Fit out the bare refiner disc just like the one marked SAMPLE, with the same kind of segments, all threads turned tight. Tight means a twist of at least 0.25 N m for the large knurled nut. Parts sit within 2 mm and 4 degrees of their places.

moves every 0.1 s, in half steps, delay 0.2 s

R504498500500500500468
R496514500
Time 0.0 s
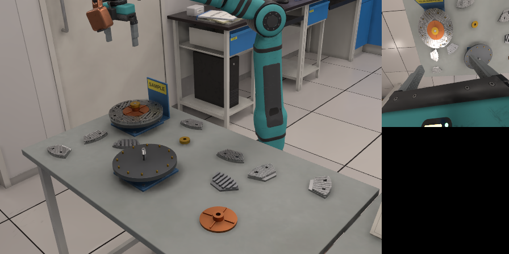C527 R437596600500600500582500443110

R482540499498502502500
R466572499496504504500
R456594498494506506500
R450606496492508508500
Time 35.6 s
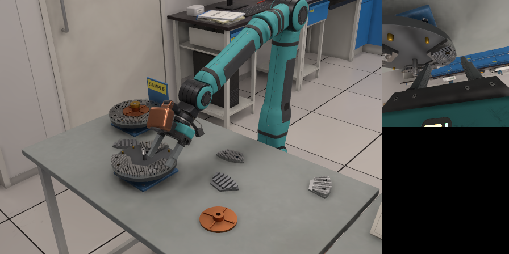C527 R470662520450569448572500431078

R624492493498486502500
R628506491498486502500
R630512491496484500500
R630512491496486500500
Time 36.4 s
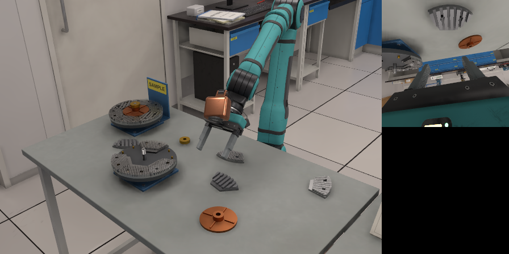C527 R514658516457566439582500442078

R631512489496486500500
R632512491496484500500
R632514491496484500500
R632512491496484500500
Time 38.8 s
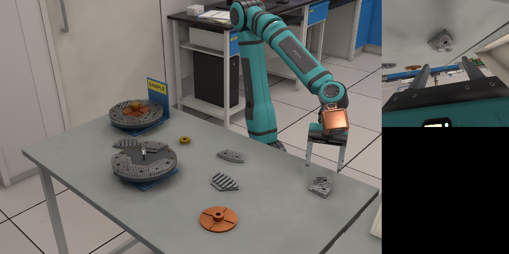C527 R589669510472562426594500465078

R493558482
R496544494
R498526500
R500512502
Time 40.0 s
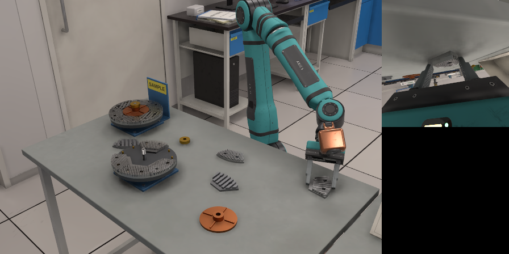C527 R587682506473562426594500466062

R492470504
R478444507500498500500
R445430518500494500500
R417440527498490500500
R401456530498488500500
R401470530498486502500
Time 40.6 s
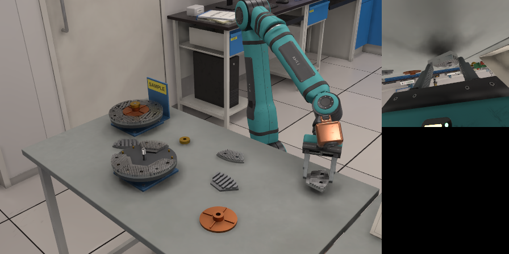C527 R581674507475562426595500468062

R409480528500486502500
R421484525500486502500
R429486521500488500500
R433486519500488502500
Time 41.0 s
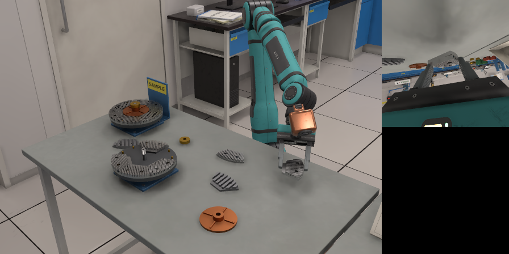C527 R562669513483562424598500478062

R433486519500490502500
R435486521498490502500
R435486519498490500500
R431486519500488500500
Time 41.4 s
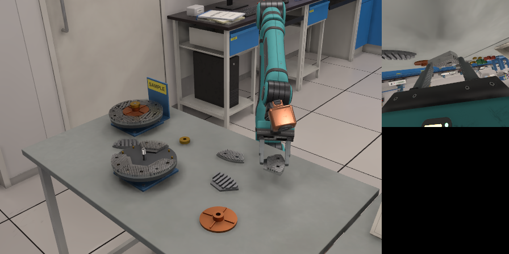C527 R551667516487562423599500484062

R425486521500486500500
R421486523500484502500
R417484525498484502500
R413482525500484502500
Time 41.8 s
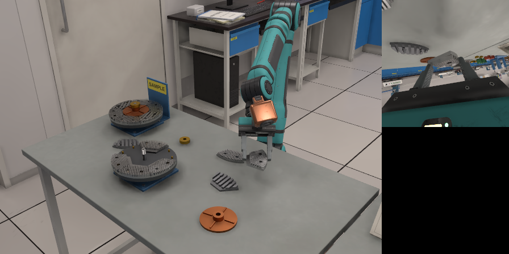C527 R538665520494562422600499492062

R409482526500484500500
R403482528500484500500
R399482528500482500500
R393480530500482500500
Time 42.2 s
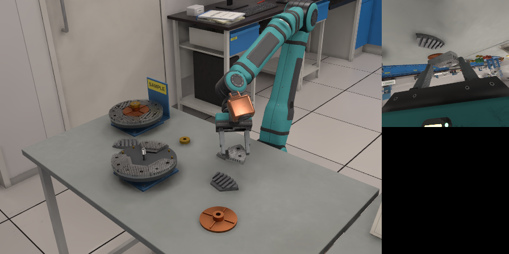C527 R522663524502562421600500502062

R387480531502480500500
R382482535502480500500
R382482535502480502500
R382490535500482500500
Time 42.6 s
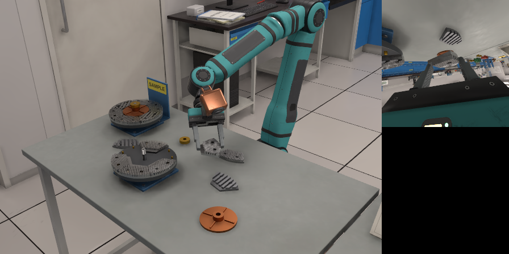C527 R503659530511561422599500514062

R385498533500484500500
R407522526500488500500
R437540519
R472538511
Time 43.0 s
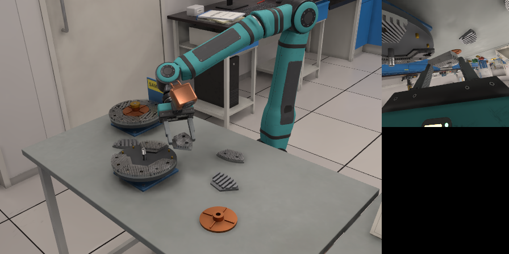C527 R481658537520561423597500525062

R492520504
R500504500502500500500
hold
hold
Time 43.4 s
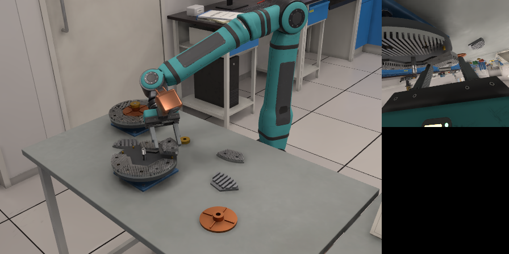C527 R475664538521561424596500527062

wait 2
R504496502
hold
R504494500
hold
